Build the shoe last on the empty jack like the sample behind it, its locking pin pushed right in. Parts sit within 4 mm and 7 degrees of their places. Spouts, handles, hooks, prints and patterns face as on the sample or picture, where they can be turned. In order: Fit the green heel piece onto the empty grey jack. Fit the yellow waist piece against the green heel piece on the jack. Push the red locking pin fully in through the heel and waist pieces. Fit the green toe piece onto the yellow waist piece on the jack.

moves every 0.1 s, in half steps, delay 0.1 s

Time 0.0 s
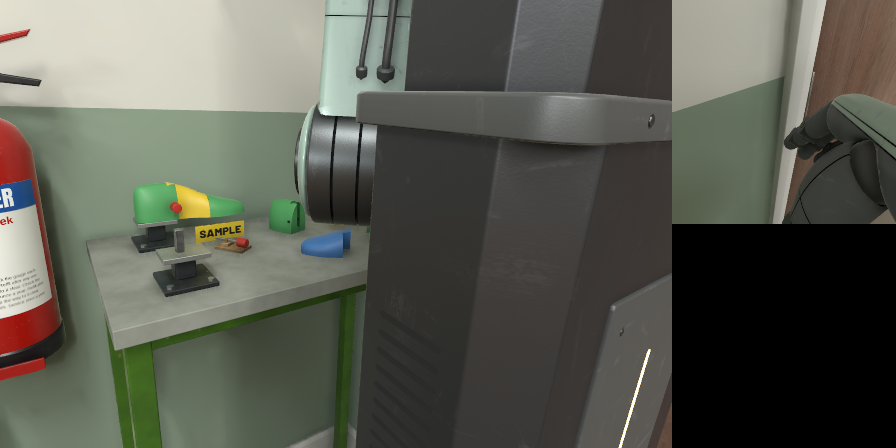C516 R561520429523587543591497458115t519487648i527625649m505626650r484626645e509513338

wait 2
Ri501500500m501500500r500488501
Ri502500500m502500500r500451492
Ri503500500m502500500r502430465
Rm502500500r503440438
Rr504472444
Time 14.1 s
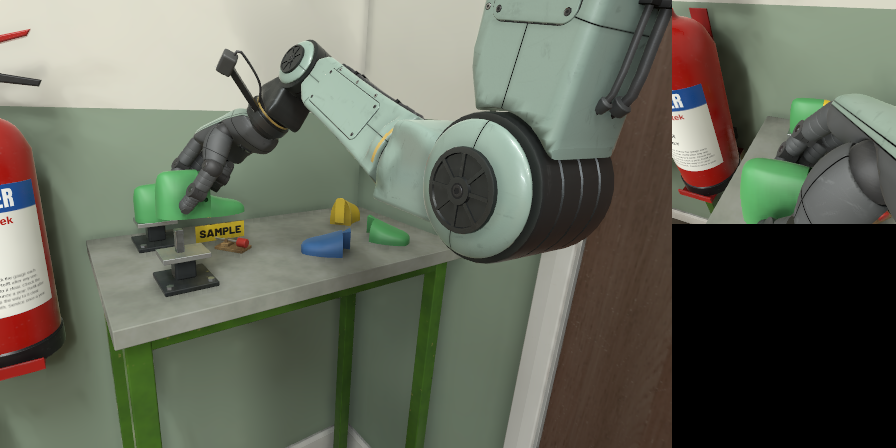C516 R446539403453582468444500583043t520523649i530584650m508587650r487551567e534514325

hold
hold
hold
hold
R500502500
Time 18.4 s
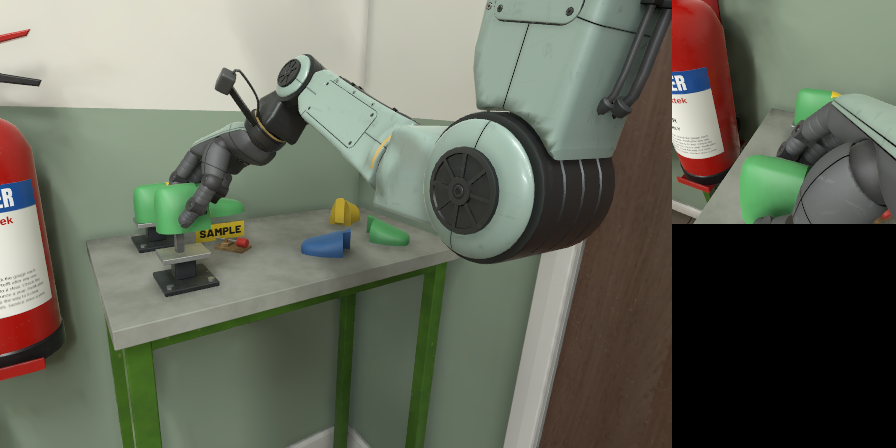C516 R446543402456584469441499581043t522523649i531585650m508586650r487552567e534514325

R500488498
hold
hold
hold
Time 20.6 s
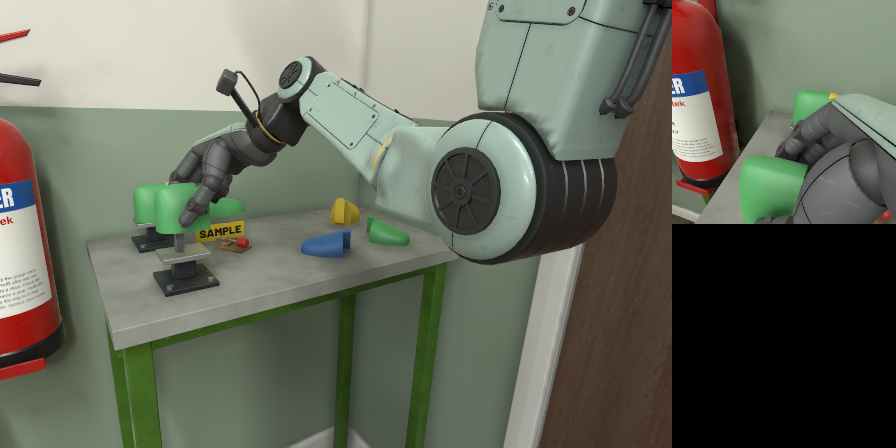C516 R446543403454583469442498581043t522523649i532584650m509586650r487552567e535514325

R501496496500500498500
R501490496
R498488500
R500494502
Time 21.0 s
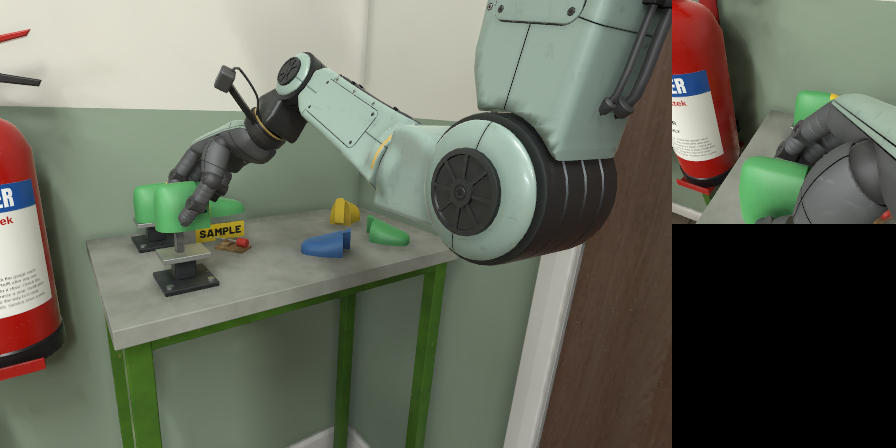C516 R446541402455584469442498581043t522523649i532584650m509586650r487552567e534514325

Rt503534490
hold
hold
R502498498500498500500
R505500495
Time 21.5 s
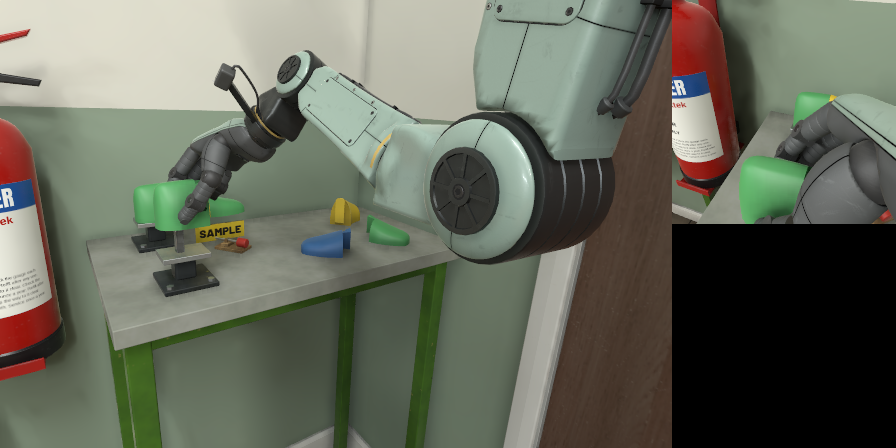C516 R446541403455584469442498581043t522523649i532584650m509586650r487552567e534514325

R505500495
R505500493502500500500
R503502494
R500508498
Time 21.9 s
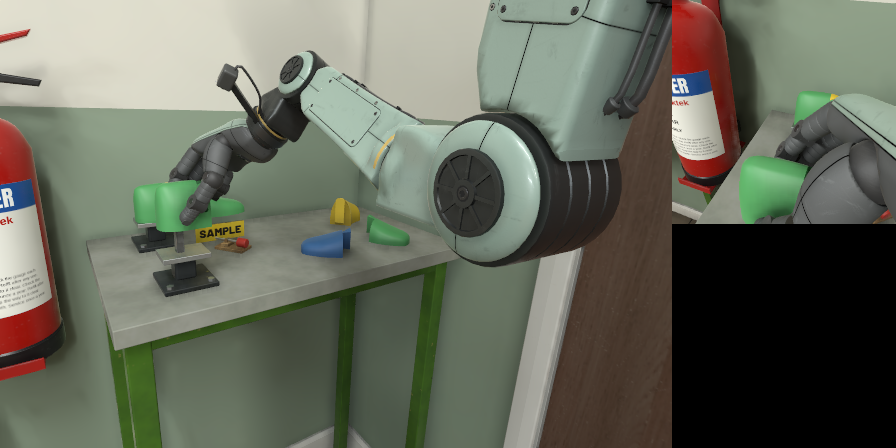C516 R447542401455584470441498581043t522523649i532584650m509586650r487552567e535514323

R500510500500498500500
R500510500
R500510500
R502510498
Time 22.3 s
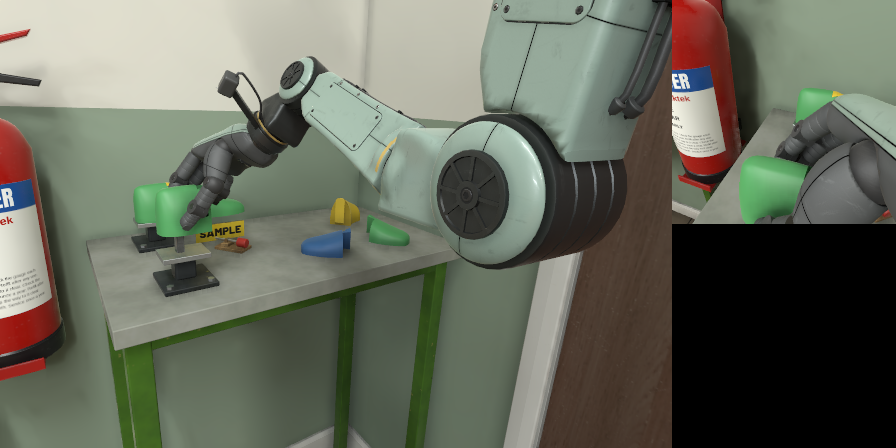C516 R447544402455584470441497580043t522523649i532584650m509586650r487552567e535514323

R502512498t504534490i497483495
R500512498
R500510498
R500510498
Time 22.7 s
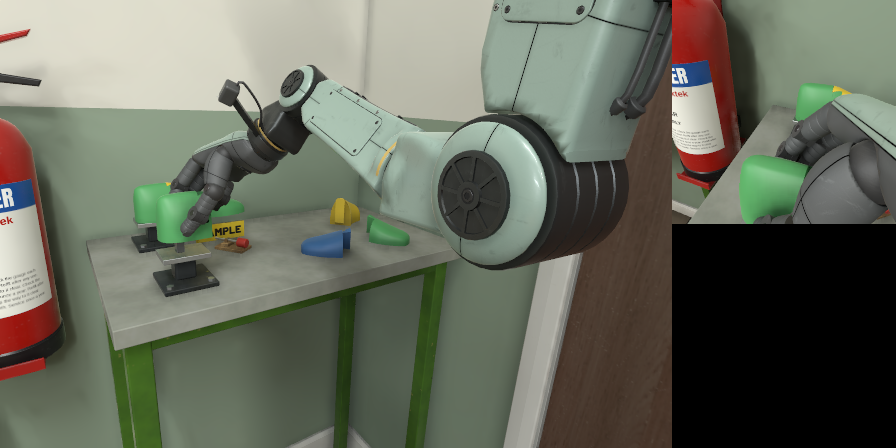C516 R447546402455584470441497580043t523524649i531585650m508586650r487552567e536514323

R500510498
R500510498
R500510498
R500510498
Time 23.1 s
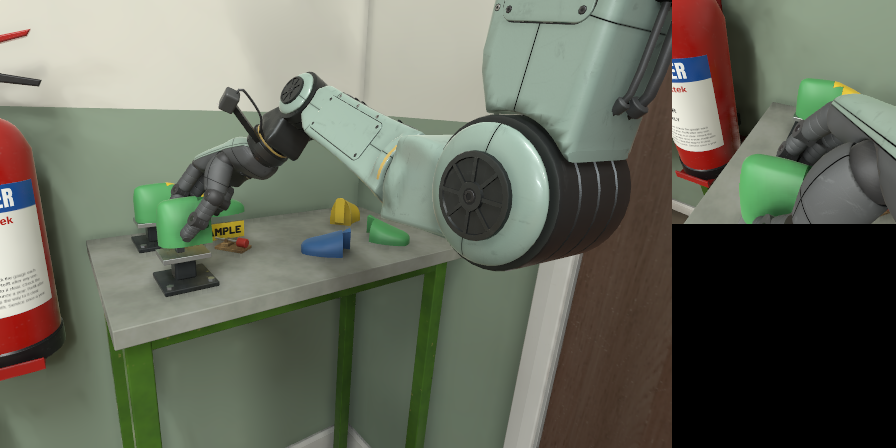C516 R447549402455584470441497580043t524524649i531585650m508586650r487552567e536514323

R500510498
R500510498
R500508498
R500506498t501534491m499483494
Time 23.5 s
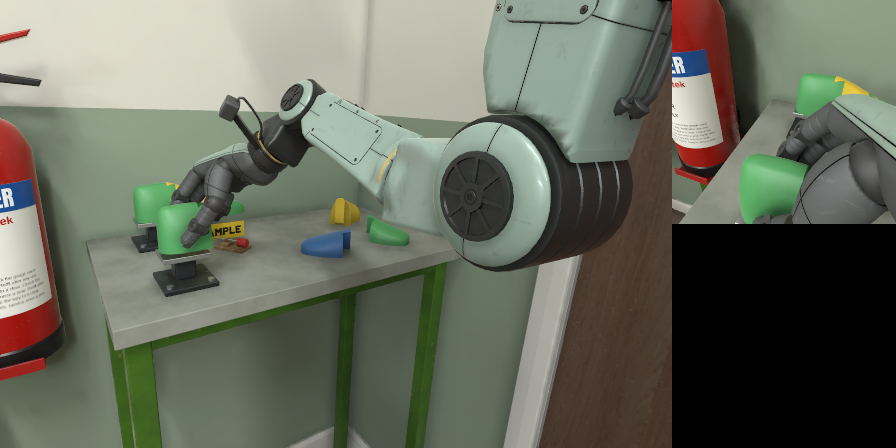C516 R447551402455584470441497580043t524524649i531585650m508586650r487552567e536514322

R500506498
R500504498
R500502498
hold
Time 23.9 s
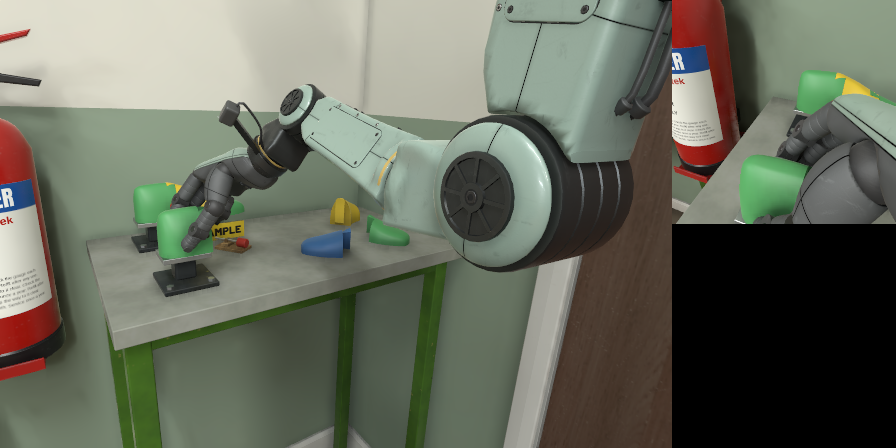C516 R447552402455584470441497580043t523523649i530585650m508586650r487552567e536514322

hold
R500504498t501523495i499489498m500489497
Rt500505499i500497499m500497499
Rt500499500i500501500m500501500
hold
Ri500501500
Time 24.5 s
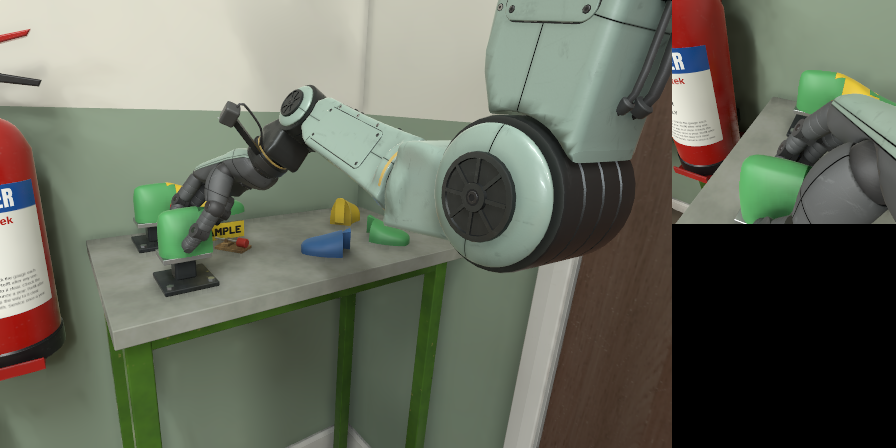C516 R447552401455584470441497580048t523521649i531587650m508588650r487552567e536514322

R500502498t500499500m500501500
R504492501t500497500i500503500m500503500
R506478503t499494500i499508500m500507500r500498504
R507464505502500500500t498493500i499512500m500511500r500498506
R511458510506498499500t497492500i500511500m500511500r500499506
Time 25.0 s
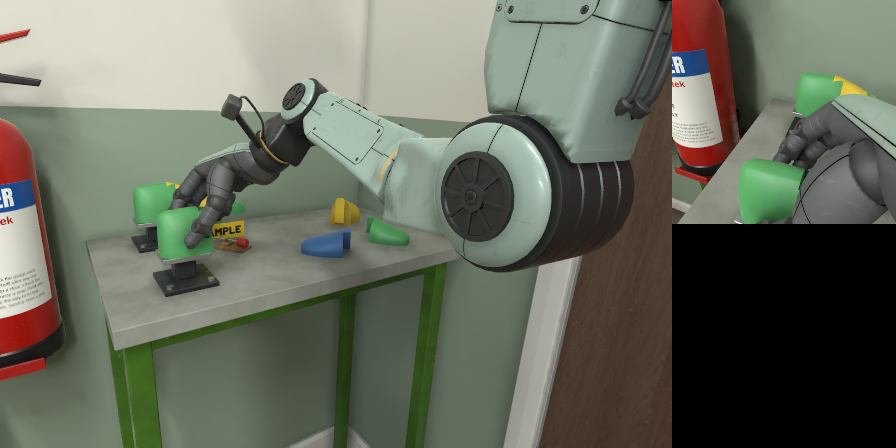C516 R449546402455584471440496580064t522515649i530597650m508598650r487550572e536514322

R523452522517492496500t498493500i500508500m500508500r500499507
R537452538527488492500t498495500r500499506
R551468554538486490500i500502500r500499505
R559488565546484487500
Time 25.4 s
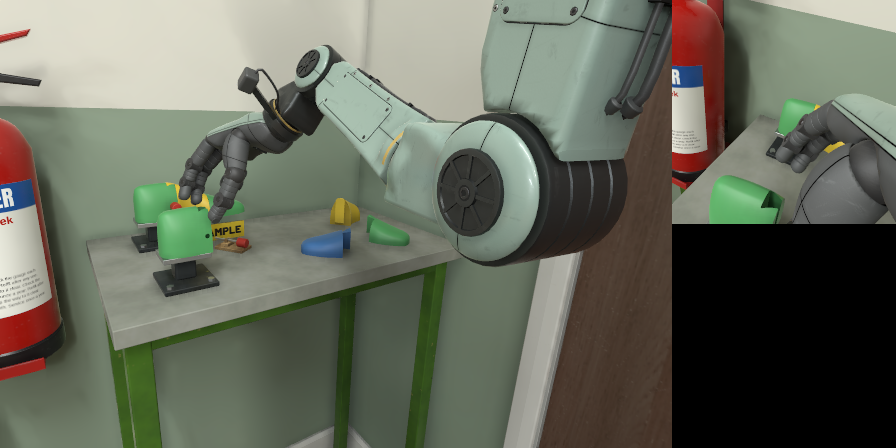C516 R457539411462591485434484573075t520509649i530603650m508603650r487549578e536514325

R564500574549484485500
R565504578549484483500
R566506583548486479500
R570508585544488476500
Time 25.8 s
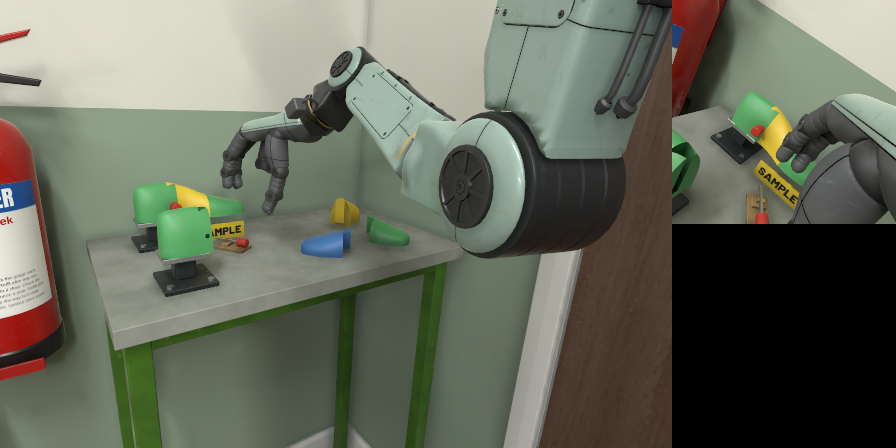C516 R472539430474595516423469556075t519509649i530603650m508603650r487549579e537514327

R572508588538488473500
R572508588535488471500
R572508590529486468500
R570508589521484467500
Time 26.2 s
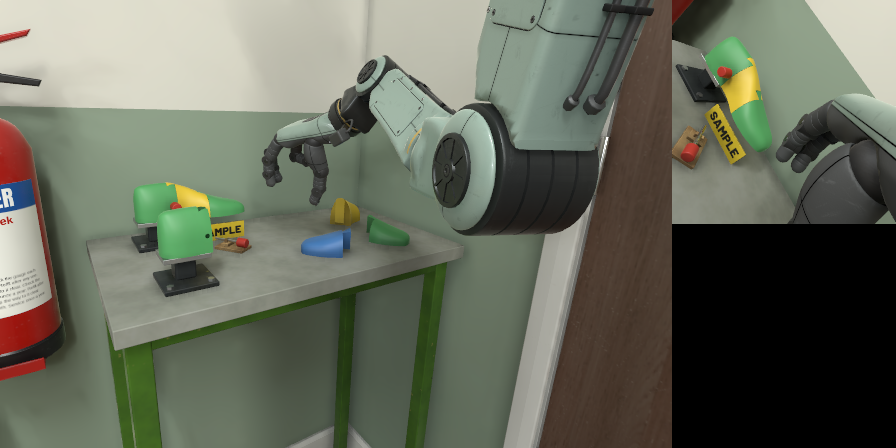C516 R491541453493591541410477537075t519509649i530603650m508603650r487549579e537512337

R568506587515484468500
R565506582511486469500
R554506571508486475500
R544504557505486481500
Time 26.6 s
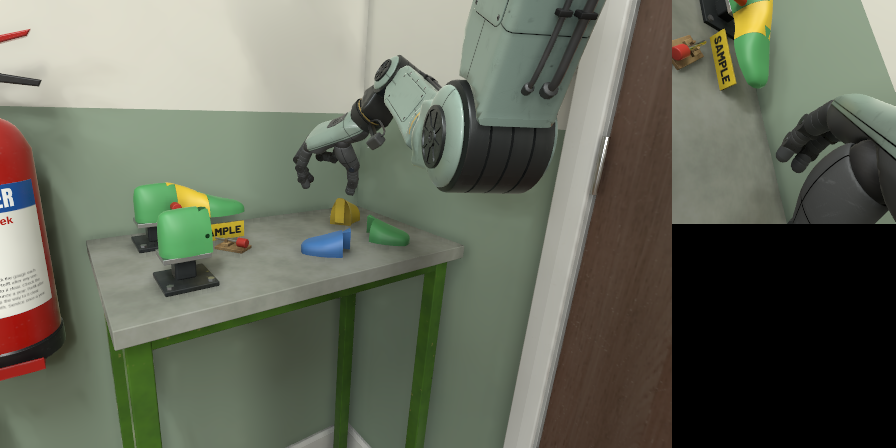C516 R503543469506588547404492526075t519509649i530603650m508603650r487549579e538506354

R534502542502490484500
R526500530502492488500
R512500516
hold
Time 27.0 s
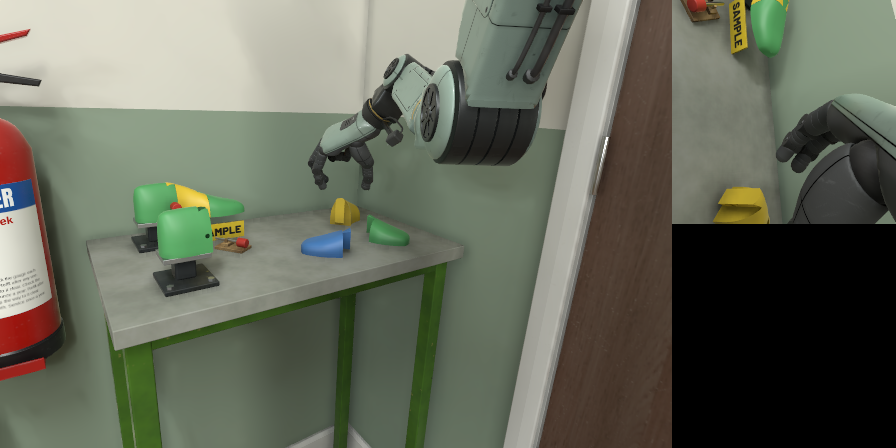C516 R509543476510587549402500520075t519509649i530603650m508603650r487549579e539502362

hold
R500500498
R500502502t500502500i500499500m500498500
R498514514t500501500i501500500m500499500
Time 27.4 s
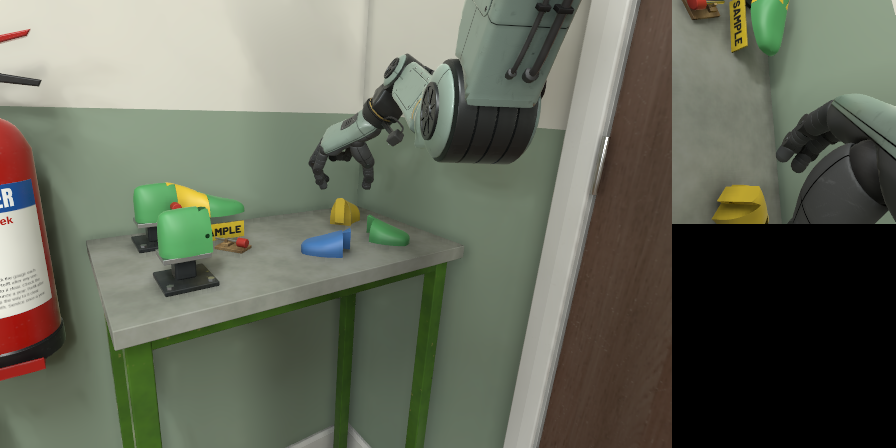C516 R509543477510587549402500520074t520509649i530603650m508603650r487549579e539502362

R496530528t500509500i500496500m500496500r500500499
R494546540500502500500t500501500i500499500m500499500r500500501
R493554544t500501500i500499500m500499500
R496554538t500511499i500494500m500493499r500500499
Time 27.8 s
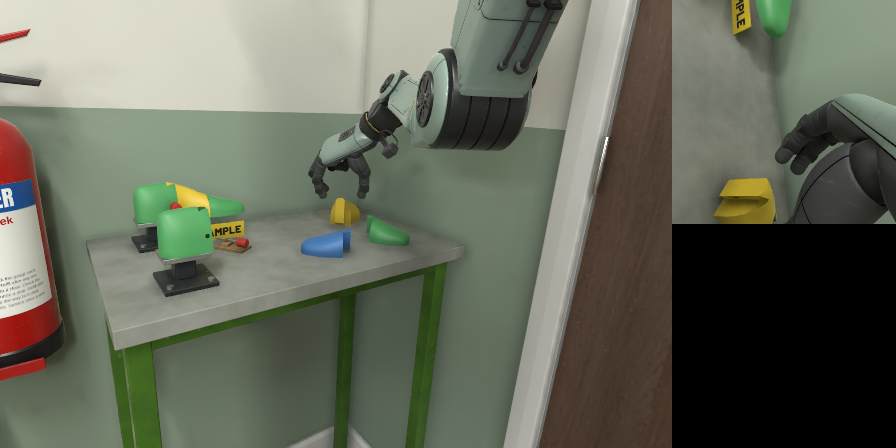C516 R508554485511587548402500521069t519513649i531601650m508601650r487549580e538498369

R498548528502500500500t500501500i500499500m500499500r500499500
R500538516t500505500i500497500m500497500r500500499
R501530508t500494500i500502500m500503500r500500501
R501524506t500495500
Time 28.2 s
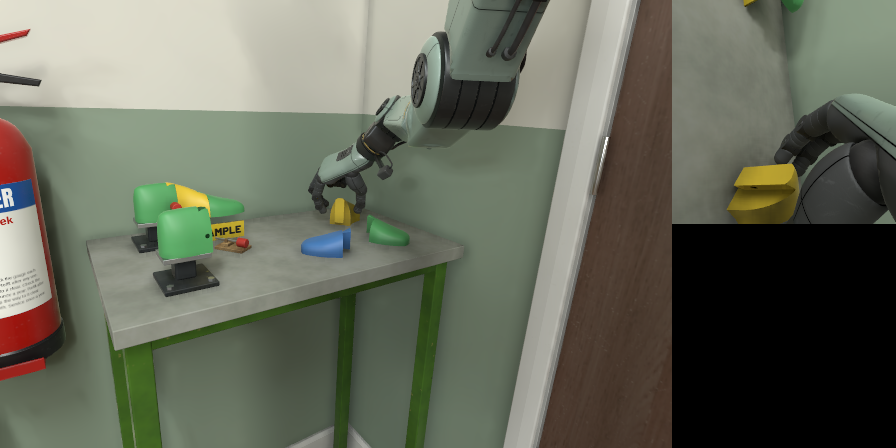C516 R508562489511587549402500521062t519517649i531598650m508598650r487548579e538494375

R501518504
R502510502t500498500
R500504500
hold
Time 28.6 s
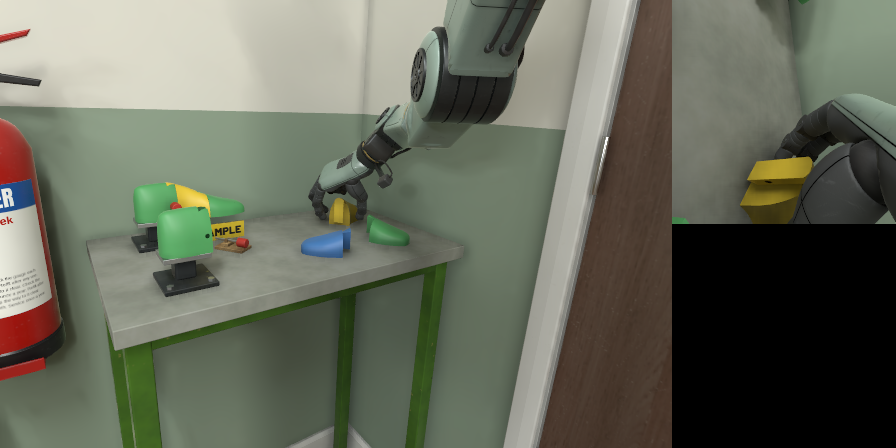C516 R508565489510587549402500521068t519513649i531599650m508600649r487549580e538493376

hold
Rt500502500i500498500m500499500
Rt500506500i500495500m500495500
Rt500509500i500492500m500492500
Rt500511500i500490500m500489500
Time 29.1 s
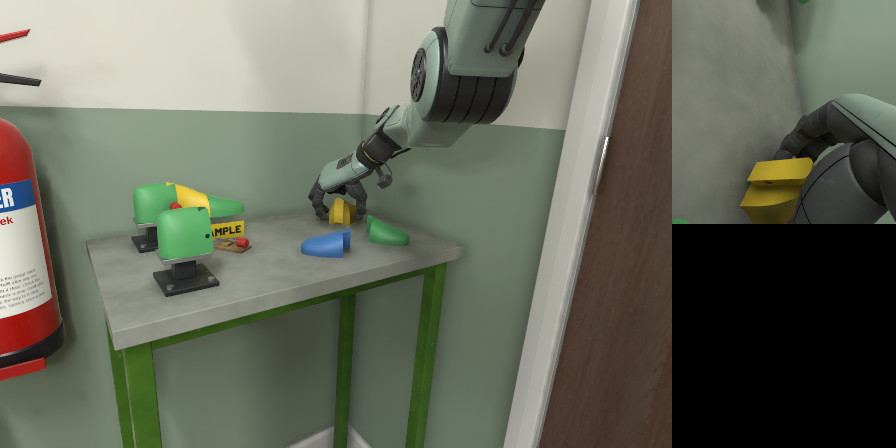C516 R508565489511587549402500521056t519519649i531593650m508594650r487549580e538493376

Rt500498500i500489500m500489500
Rt500499500i500499500m500501500
Rt501513498i499496499m500498499r500500498
Rt503530495i499493498m500494498r500500496
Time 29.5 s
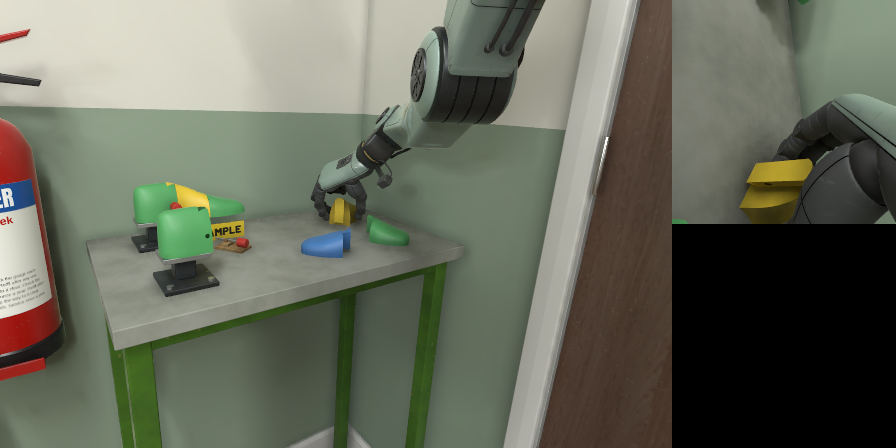C516 R508565489510587549402500521054t519518649i531590650m508591650r487549579e538493376

Rt503536492i499486497m499486496
Rt503532493i499484497r500500496
Rt502533491i498481496m499482495r500500497
Rr500500497
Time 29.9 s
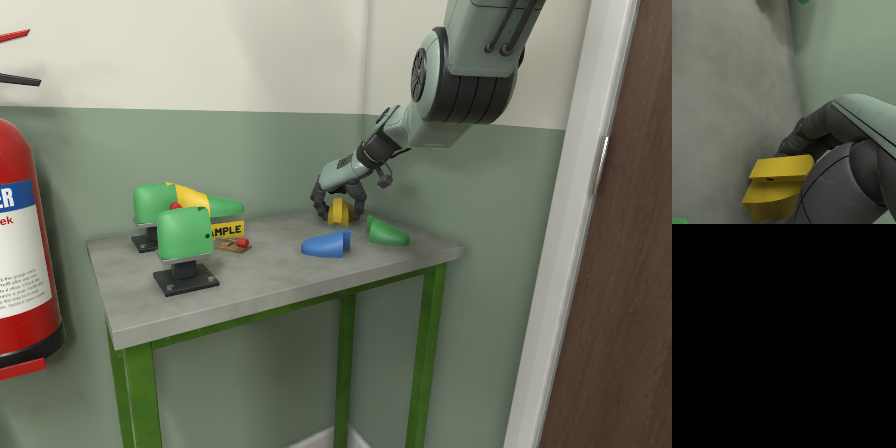C516 R508565489510587549402500521050t519521649i530591650m508590650r487549574e538493376

Rr500500497
R500494500
R500474500500502500500r500501497
R498450498500504500500
R487446482500508500500r500501497
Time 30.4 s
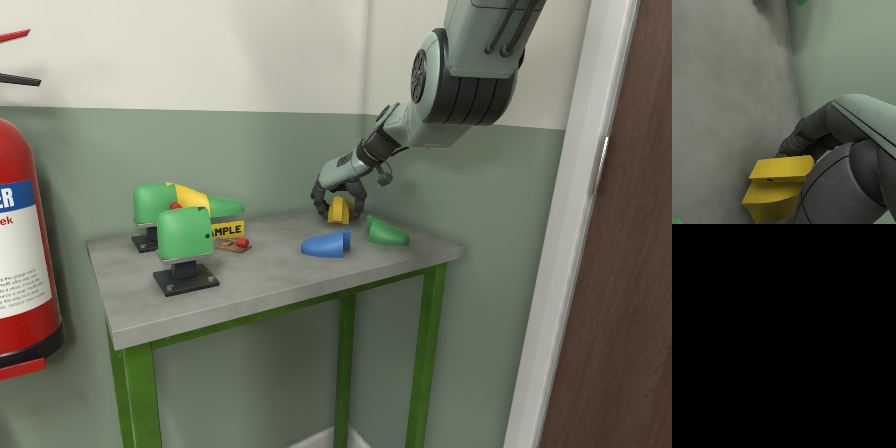C516 R508559489511587549403500522050t519521649i530591650m508590650r487549570e538494374

R477448464500512500500
R471454453500514500500r500501498
R461464439500518498500
R453474424500522498500r499502499
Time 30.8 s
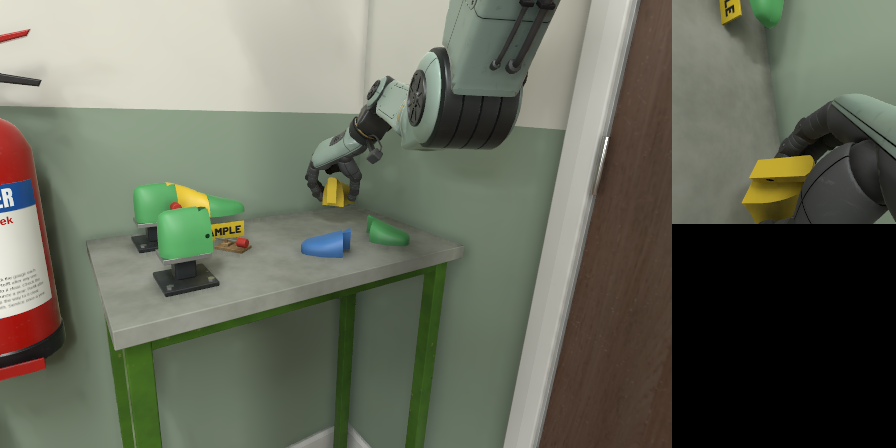C516 R503550481516587548405500531050t519521649i530591650m508590650r487550568e534502361

R444474413500524500500
R440472404500526500500
R436472399500528500500
R434472399500528500500
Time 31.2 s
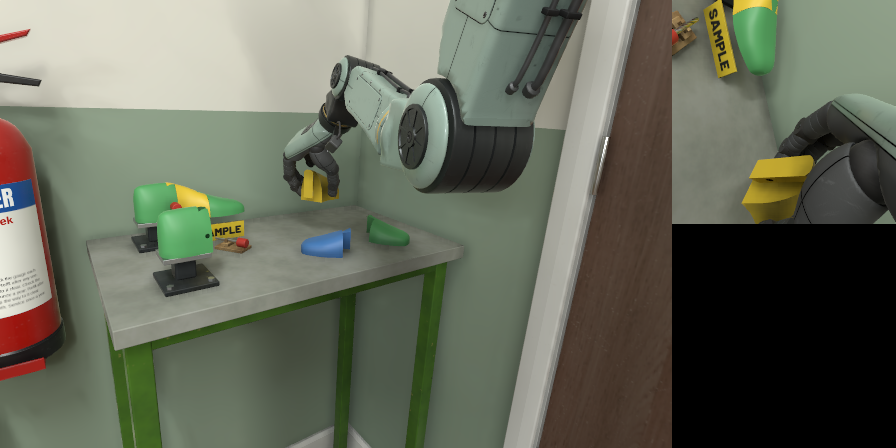C516 R489543458526586543414500551050t519521649i530591650m508590650r486552567e531510342

R434472401500528500500
R434472399500528500500
R436472399498528498500
R436472399498528498500
